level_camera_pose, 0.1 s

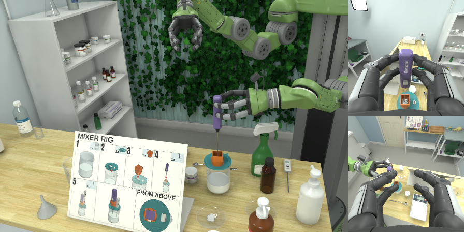R 22 251 977, -5 57 -82, -100 0 6, 35, tips 18 -26 147, 18 25 147, -18 26 147, -18 -26 147. L 112 419 832, -97 17 17, 17 0 99, 24, tips 18 19 146, 18 -20 146, -18 -20 146, -18 20 146. Base. Camera 769, -3 47 88, 100 7 0
R505563494495557418400500506035t500500500i500500500m500500500r500500500 L528605458403517517517500599024t500500500i500500500m500500500r500500500 B500500500

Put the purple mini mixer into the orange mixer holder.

L528609458403517516517500599009t500487495i500518494m500519493r500481493
